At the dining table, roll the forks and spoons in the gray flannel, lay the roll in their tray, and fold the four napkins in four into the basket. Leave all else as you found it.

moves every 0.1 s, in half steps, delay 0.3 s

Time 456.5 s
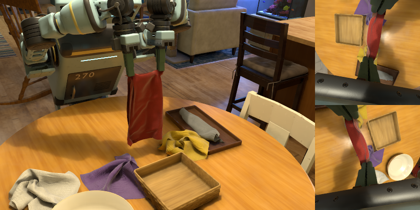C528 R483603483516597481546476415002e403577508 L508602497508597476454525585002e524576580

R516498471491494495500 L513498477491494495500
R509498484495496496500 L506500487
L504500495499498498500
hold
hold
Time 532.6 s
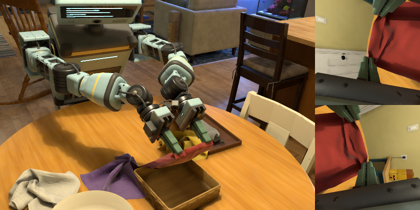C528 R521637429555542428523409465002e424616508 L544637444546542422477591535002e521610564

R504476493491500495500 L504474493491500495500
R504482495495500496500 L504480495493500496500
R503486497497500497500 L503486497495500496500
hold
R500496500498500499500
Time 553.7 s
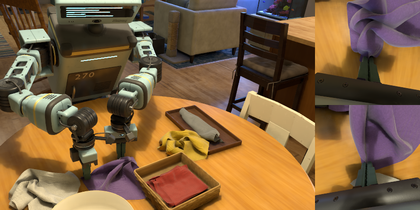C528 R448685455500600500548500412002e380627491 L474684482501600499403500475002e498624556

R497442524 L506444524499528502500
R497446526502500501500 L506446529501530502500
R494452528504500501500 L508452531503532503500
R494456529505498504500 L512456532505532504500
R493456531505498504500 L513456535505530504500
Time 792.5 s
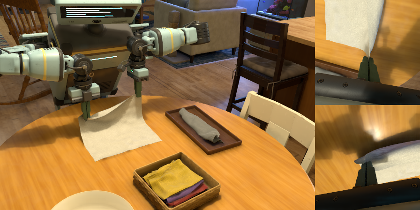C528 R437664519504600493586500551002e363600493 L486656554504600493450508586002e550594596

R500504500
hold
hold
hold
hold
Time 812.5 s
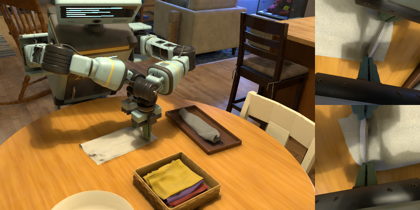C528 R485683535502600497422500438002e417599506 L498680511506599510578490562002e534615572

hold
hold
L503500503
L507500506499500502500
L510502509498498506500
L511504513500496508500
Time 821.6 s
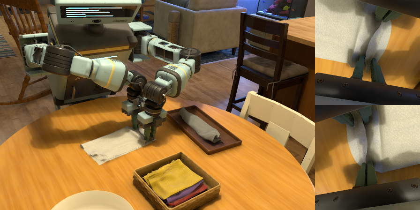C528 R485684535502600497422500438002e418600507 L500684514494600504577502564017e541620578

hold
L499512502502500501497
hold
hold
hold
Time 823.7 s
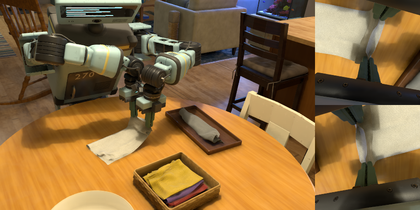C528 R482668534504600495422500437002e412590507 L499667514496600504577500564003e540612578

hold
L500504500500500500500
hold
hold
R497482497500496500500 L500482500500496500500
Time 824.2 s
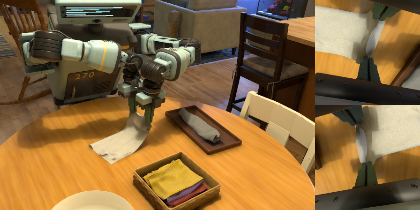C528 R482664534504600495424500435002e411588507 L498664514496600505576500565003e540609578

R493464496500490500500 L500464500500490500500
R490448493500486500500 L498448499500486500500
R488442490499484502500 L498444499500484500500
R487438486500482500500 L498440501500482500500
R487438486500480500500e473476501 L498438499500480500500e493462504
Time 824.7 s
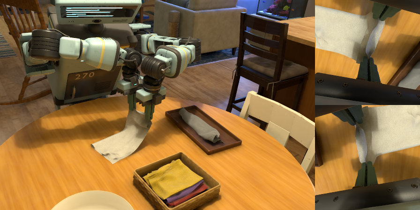C528 R481659533505600496427500432002e409587506 L498659514495600505573500568003e540607578

R488440484498478499500 L500440500500478500500
R488442482499476502500 L500440500500476500500
R489446478500474500500 L501444496500474500500
R491448475500474500500 L502448492500474500500
R492450471500474500500 L504450493502474501500
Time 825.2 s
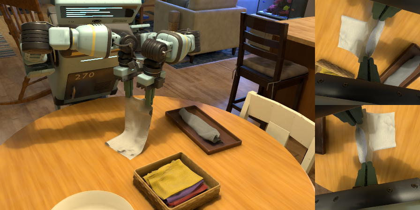C528 R477643530505600496441500419002e402581506 L498643514495600503559501581003e538599579

R494450469500474500500e485490500 L507450491500474500500
R497454468500474500500e489490501 L507454490500474500500
R499456466498474501500 L505458489500474500500
R500462465499472502500 L505462489501472498500
R499466466500472500500 L507466490500472500500
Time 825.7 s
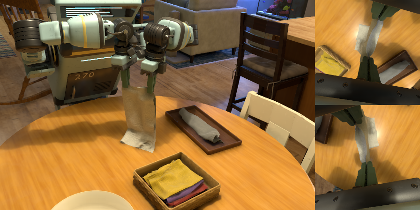C528 R475629522506600498462500408002e397579505 L499629512494600502538501593003e535592579

R500470469498474499500 L505470489498474499500e488478505
R502474469494474500500 L505474491496474499500
R502476469492474500500 L505476491492474498500
R505478468492476498500 L505478491492474500500
R505480468492476498500 L505478491492476500500
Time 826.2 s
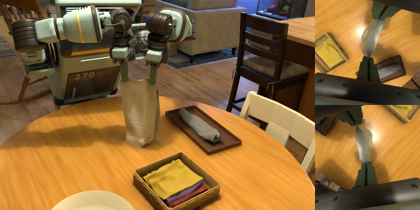C528 R475619513506600499486499401002e396579505 L501619509494600500514501599003e531586578

R505480468492474500500 L505480491492476500500
R505480468492474500500e503494505 L505482489492474500500
R507482467490474499500e503494505 L505484489492474500500
R510484465490474499500e505498504 L505484489492474498500
R512488466492476500500e505500504 L505486489492474498500
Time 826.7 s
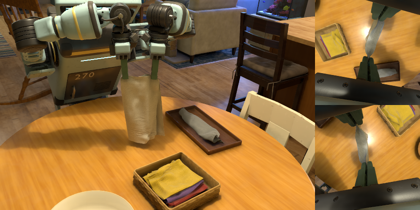C528 R476613505508599493510493401002e397579505 L502614507496600491490508599003e530583580

R512490464492476498500 L506490487492476500500
R515490463492476498500 L507492483492476500500
R520492460488476497500 L512492480490476497500
R524496457487478496500 L513494475487478494500
R528496452485482494500 L517496467483482493500e494490500
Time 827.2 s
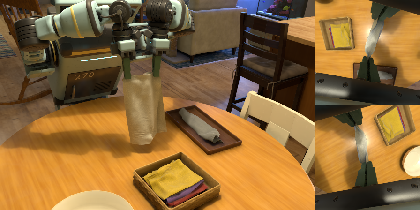C528 R479610495512599488532485407002e398578506 L503610504500599483467516593003e529580581

R529496448484482491500 L521498462484482491500e490490499
R526496451484484491500 L523498463486484492500
R524498457488488492500 L520498466487488494500
R522498467491490493500 L516498473491490495500
R515500475493492496500 L512498480493492496500
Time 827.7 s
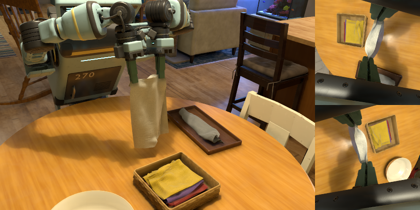C528 R486609483520596479548472417002e402580507 L508609496510596472452529583003e528578581

R508500488 L505500489
hold
hold
hold
hold
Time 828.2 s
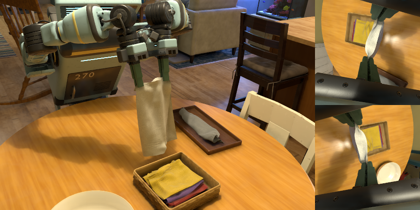C528 R490609476525593474552465422002e405582507 L511608490515593467448536577003e526579579

hold
hold
R500500500498500499500
hold
hold
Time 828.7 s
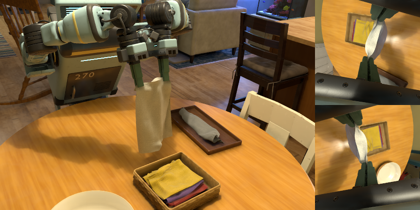C528 R490608476525593474552465422002e405582507 L511608490515593467448536577003e526579579

hold
hold
hold
hold
hold
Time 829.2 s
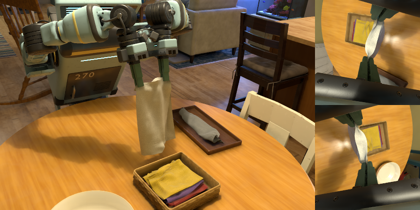C528 R490608476525593473552464423002e404582506 L511608490515593467448536577003e526579579

hold
hold
R505504489498498501500 L505508491498498501500
R513508477493496504500 L510516480493496504500
R520512466490496507500 L517524469490494506500
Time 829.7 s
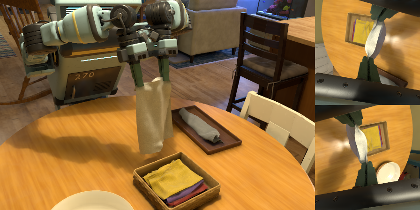C528 R490608476525593473552464423002e404582506 L511608490515593467448536577003e526579579

R523514461486496506500e537502517 L521526462486494506500
R525512455484496504500 L522522458485494502500
R528508454484496500500 L524516457484494498500
R528508454483496493500 L525510455483496493500
R529508454482496491500 L528508454484498491500e493508494
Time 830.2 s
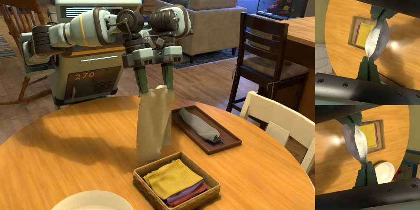C528 R494611469522592467556460427002e411583509 L515614483513591460443540572003e527582578

R529506454482496489500 L527506454482498491500
R531506455482498489500 L529508454482496489500
R529510456480498488500 L531512457480496488500
R528514458481496486500 L526514458481496486500
R526516459481496486500 L525516461481496486500
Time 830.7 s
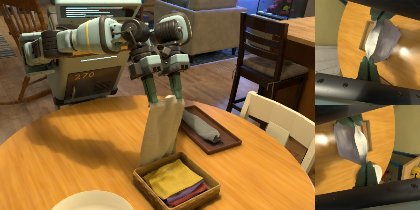C528 R501613458528585455556448436002e417587511 L521616473519583448444553564003e526586575

R523518461483496487500 L523518463483496487500
R521518469485496487500 L521520469484496489500
R518518474487498488500e494512490 L518518474486498490500
R514514479488498490500e495506495 L514514481488498492500
R510510486491498493500 L508510486491498493500e495502495
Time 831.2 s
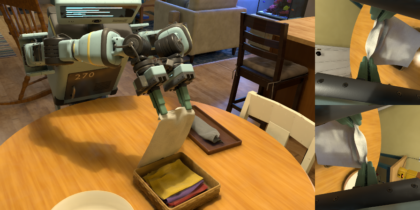C528 R509617446540571442550431448002e418592509 L529620461531570436450570551003e525591572

R504506493 L506504493
L501500498
hold
hold
hold
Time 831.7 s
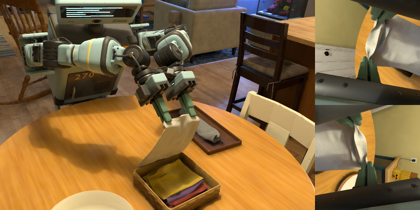C528 R512620442545564438546424454002e417595508 L532623457536563431454576545003e525593571

hold
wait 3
L501500498498500499500
R505504495496500499500 L504504493496500499500
R510510488495500496500 L510510488497500497500
R513518483495500495500 L515516483495498495500
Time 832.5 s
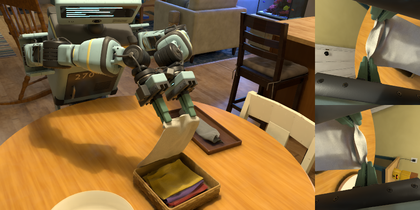C528 R512620442545564438546424454002e417595508 L532623457536563431454576545003e525593571

R514520479493498494500 L516520482491498493500
R514522479491498493500 L516522482491498493500
R516522482491498493500 L516520482493498494500
R516522482493500494500 L514520481493500494500
R514522481493500494500 L514522481493500494500
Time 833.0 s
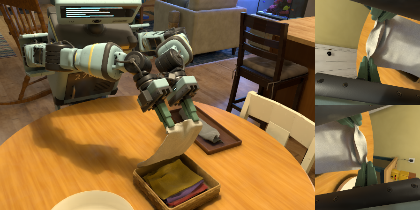C528 R514623439547560436544421458002e419598508 L535626454539559429456579542003e524596569

R511518484495500495500 L513520485495498495500
R508518488495498495500 L508516488495498495500
R507512491 L507512491
R504510493499500498500 L504510493497500497500
R505506497
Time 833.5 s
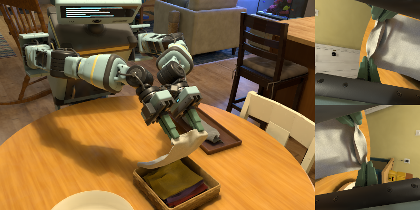C528 R518629434551554433540416463002e423604509 L538632449542553426460584537003e522601566

R501502498498500499500
hold
hold
hold
hold
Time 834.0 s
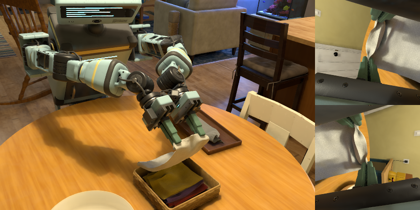C528 R519632432552552432538415464002e424607509 L539634448544550425462586535003e521603566

R503498497499500498500 L503498497498500499500
R506496493497502497500 L507496491497502497500
R508494492495502495500 L510494488495502495500
R509492490493502494500 L510490486493502494500
R508492488492502492500 L510490486492502492500
R508494488492502492500 L510490488492502492500
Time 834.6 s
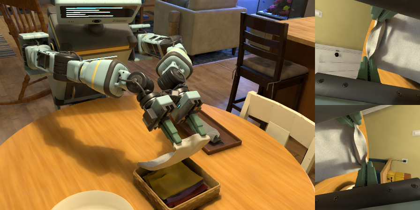C528 R520631432552550431537413466002e425607510 L540634447544548424463587534003e521604565

R507494490493502494500 L510492488493502494500
R508496492495502495500 L507494490495502495500
R506496493495502495500 L505496491495500495500
R502496494 L504496493
R501498496
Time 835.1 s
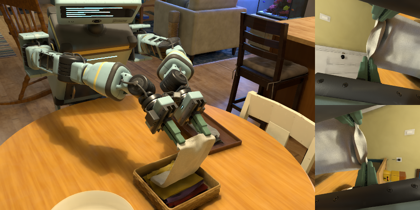C528 R522629429554542427530409470002e428609512 L543631443545541421469591529003e519605564

L500500500498500499500
R502500501498500499500
L502500501
R498500499
hold
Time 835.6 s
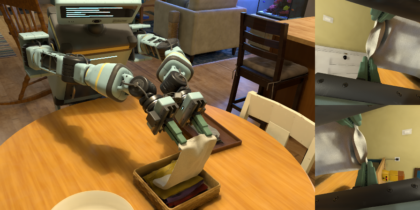C528 R523629428555540426528408472002e430611514 L543631442546538420471592527003e518606563

hold
hold
hold
hold
hold
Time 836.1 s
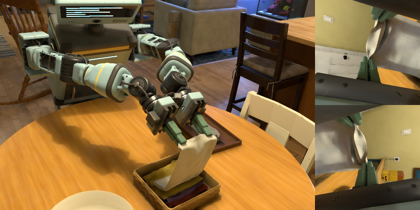C528 R522629428555539426528408472002e429610513 L543631442546538420471592527003e518606563

R497490503503500503500 L497490503504500501500
R496482507505500504500 L494482507505500504500
R492472512507500504500 L490472512507500506500
R490470514509500507500 L489470516509502507500e507470512
R489468518508498508500 L489466518509502507500e507466512
R488468520509498507500 L488470520510500507500
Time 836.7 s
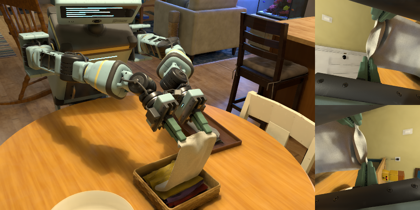C528 R522626429554542427530409470002e429609513 L543628443546541421470591529003e518605564

R486470519510500507500 L484472520510500509500
R486470519510500507500 L484470520510500507500
R488472521510500509500 L487472523510500507500
R485472523510500509500 L485474523510500509500
R485474525510502509500 L483474524510500509500
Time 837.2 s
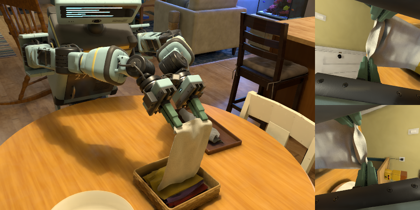C528 R518618433551551431536414463002e426601512 L539620448542550425464586537003e520597566

R483474524510502509500 L483476524510502509500
R482476526512500510500 L482476526510502509500
R482478526512500510500 L484480529512500510500
R482482528512500510500 L481482530512500510500
R481482532510502509500 L479484530512502510500
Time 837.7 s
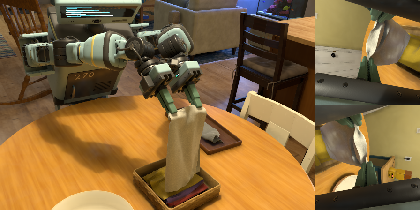C528 R515611439546561435542421456002e425595513 L535614454538559429458579544003e521592569

R479484531512502510500 L479486531512502510500
R479488531514500510500 L480486534512500510500e503478511
R480490534512500510500e491478502 L480490534512500510500e503478511
R480494534512500510500e485478502 L481494532512500508500
R480498528510500507500 L479498530512502508500
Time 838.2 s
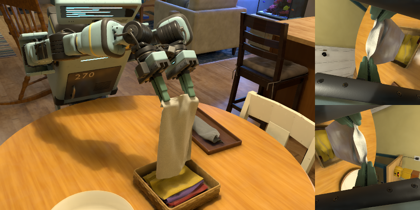C528 R509606447540572443548431446002e423590514 L530609462531570436451569553003e522587572

R481504524510502507500 L483502524510502507500
R486504519507502506500 L488504520507502504500
R492504514505500504500 L492504514505500504500
R496502507
L498500501
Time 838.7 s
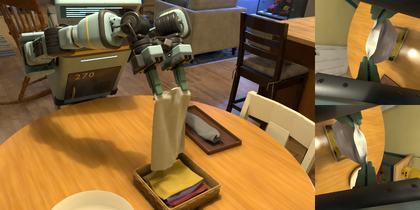C528 R504605455534580450553440440002e419585513 L525608470525578443447560560003e524583575

hold
L500500500
hold
hold
hold
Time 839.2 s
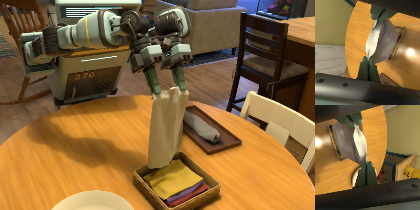C528 R503605456533581451553441439002e418585513 L524608472524580445447559561003e524583575

hold
hold
hold
hold
hold
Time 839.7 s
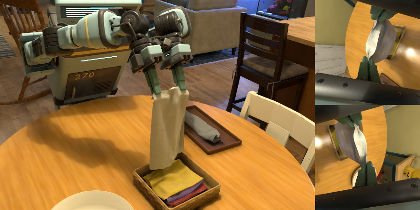C528 R504605456533581451553441439002e418585513 L524608471525580445447559561003e524583575

hold
hold
hold
hold
hold
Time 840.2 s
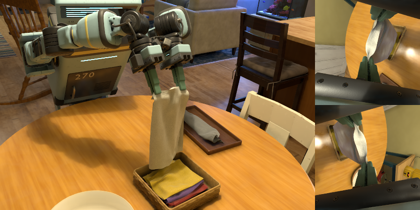C528 R504605457533581451553441439002e418585513 L524608471525580445447559561003e524583575

R493504504499504502500 L494506500499504502500
R486510506499508502500 L490512499499508502500
R489518501498508501500 L495520495498506501500
R496526491496504499500 L501526490494504498500
R507530483494500498500 L507530483492502498500
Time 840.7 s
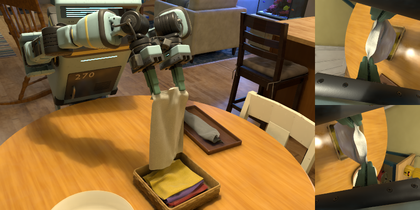C528 R503606457532581450552441438002e417584513 L523609471523580444447559562003e525583576

R512530480493498496500 L512530480493500496500
R514528481491498493500 L514528481493498496500
R512526479491498493500 L512528480491498493500
R515524477491498493500 L514526479491498493500e499506496
R517526478491498495500 L515526477491498493500e498510493
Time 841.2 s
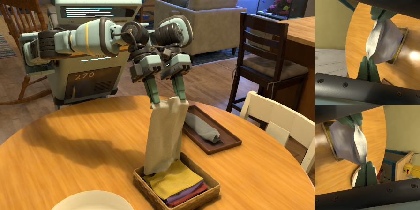C528 R503613454532578446550437440002e415587509 L524616468523576439450563560003e528587576

R517526478491498495500 L517524478491496495500e500516494
R517526478491498493500 L514526479491498495500e500516492
R517526478491498493500 L516524480491498493500
R515524477490498493500 L516524480490498493500
R516524480490498491500 L517526478490496493500
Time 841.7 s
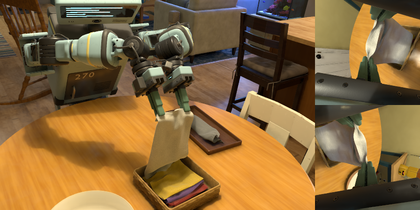C528 R507620448537571440548430447002e415592507 L528623462529570434452570553003e528591574

R517524478492498492500 L517524478491496493500
R515524477491498493500 L514524479491498493500
R514526479491498493500 L514524479491498493500
R516526480492496492500 L516524480492498492500
R517526478490496491500 L514524479492498492500
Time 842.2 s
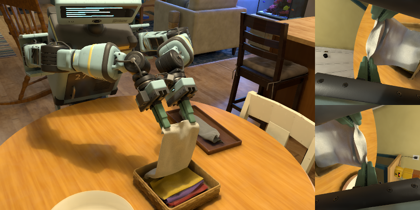C528 R512626442543563436543423453002e416598506 L532629456534562429456577546003e527595572

R515524477490498493500 L514524479490498493500
R516524480491498493500e513518504 L514524479490498493500
R516524480492498492500e515520504 L516524480492498492500
R516526480490498491500e513526504 L516522480492496492500
R514526479490498491500e511524505 L514524479490496491500
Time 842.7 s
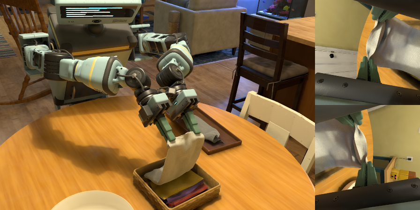C528 R515633437548555432539417460002e418604505 L536635451539554426460583540003e525601569

R514522479492498492500e516524509 L512522480490498491500
R511522482493498494500 L513522485491500493500
R510518486493500494500 L510516486493498494500
R507514490493500494500 L507514490495498496500
R506510493 L504510493497500497500
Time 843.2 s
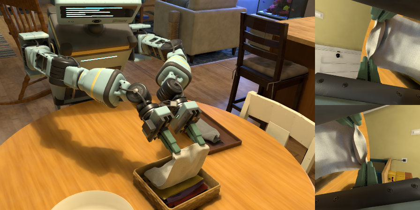C528 R520640431554545429533411468002e422610507 L540642446545544422467589531003e522608565

R502506494 L505506497499500498500
R502502499498500499500 L501502498
hold
hold
hold
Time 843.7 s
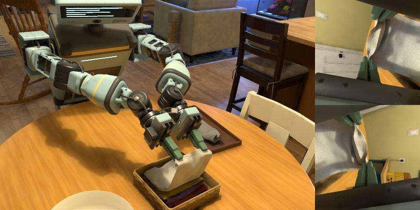C528 R521643429555541428530409472002e425615509 L542645444547540421470591528003e520612563

hold
R500508500 L502508499
R499518498502500499500 L503518497
R499528498 L501524496502502499500
R498528499506502500500 L498524499504502499500
R496522507509502505500 L494520507510502503500
R492514514514502508500 L488514513514502508500
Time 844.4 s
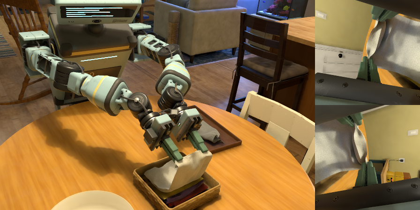C528 R521645429556541428530409472002e425616509 L542647443547540421469591528003e519613563

R484510520516504509500 L486508519516504511500
R482508526516504509500 L483508524518504509500
R480510526516502511500 L482508526518502509500e512478510
R482512526518502511500 L483510524516502509500
R483512524518502509500 L485512523516504509500
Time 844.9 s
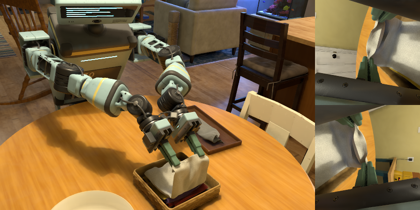C528 R519650431552550431533413462002e424616508 L540651445543549424467586537003e520613563

R485516525518502509500 L485516523518504509500
R483518522516502509500 L483514522518502509500
R481518524516502509500 L483514524516502509500
R481520522518502509500 L483516522516502509500
R485520523518502509500 L486518521518502509500
